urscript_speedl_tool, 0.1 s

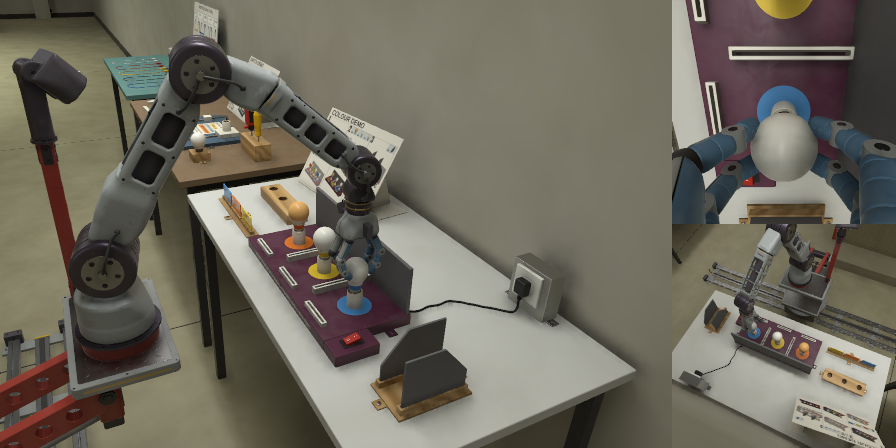R 62 672 1088, 0 100 0, 88 -1 47, 40, tips 19 -28 146, 18 28 146, -18 28 146, -18 -28 146. Camera 807, 1 46 89, 100 -2 0

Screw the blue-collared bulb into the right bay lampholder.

speedl(in_tool([-0.001, -0.002, 0.004, 0.00, -0.01, 2.12]), a=5)
rq_move(203)
set_thumb([0.000, 0.000, 0.000])
set_index([0.000, 0.000, 0.000])
set_middle([0.000, 0.000, 0.000])
set_ring([0.000, 0.000, 0.000])
